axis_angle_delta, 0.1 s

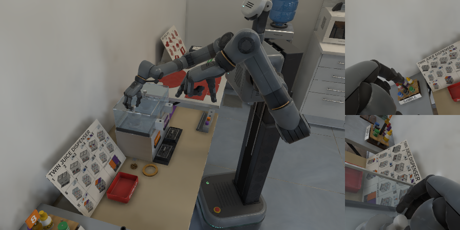R 650 -94 319, 6 3 -100, 83 55 7, 31, tips 16 23 123, 26 70 125, 6 71 124, -13 40 66. L 450 431 683, 9 -2 -100, -98 17 -9, 70, tips 17 12 122, 29 -105 124, 6 -44 76, -13 -40 67. Base. Camera 644 1095 1115, -14 -79 -59, -99 17 1

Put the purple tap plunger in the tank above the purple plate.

right position: 0.0 0.0 0.4; gripper: 3.1; thumb: 0.0 0.0 0.0; index: 0.0 -0.1 0.0; middle: 0.0 0.0 0.0; ring: 0.0 0.0 0.0
left position: 0.0 -0.2 -0.5; rotation: -0.84 0.47 -0.26 0.9; gripper: 6.9; thumb: 0.0 -0.1 0.0; index: 0.0 0.2 0.0; middle: 0.0 0.0 -0.1; ring: 0.0 0.0 -0.1
base: 0.0 0.0 0.0
